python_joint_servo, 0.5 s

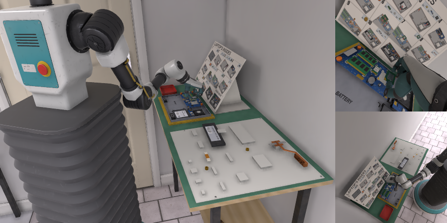R joints 25 -1 68 -32 -69 57, 569 -299 47, 5 0 -100, 62 -78 3, 18, tips 17 23 107, 17 68 108, 7 44 67, -10 42 59, -22 40 54. Torso joints 436. Base. Camera -672 -643 642, 82 33 -46, 34 -94 -7
arm.servo_j([0.444, -0.021, 1.191, -0.555, -1.200, 1.001])
arm.gripper.move(0.018)
arm.move_thumb(0.017, 0.023, 0.107)
arm.move_index(0.017, 0.068, 0.108)
arm.move_middle(0.007, 0.044, 0.067)
arm.move_ring(-0.010, 0.042, 0.059)
arm.move_little(-0.022, 0.040, 0.054)
torso.move(0.436)
base.move(0.000, 0.000, 0.000)

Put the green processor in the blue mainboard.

arm.servo_j([0.494, -0.039, 1.016, -0.646, -1.150, 1.187])
arm.gripper.move(0.016)
arm.move_thumb(0.017, 0.023, 0.106)
arm.move_index(0.017, 0.064, 0.106)
arm.move_little(-0.021, 0.041, 0.054)
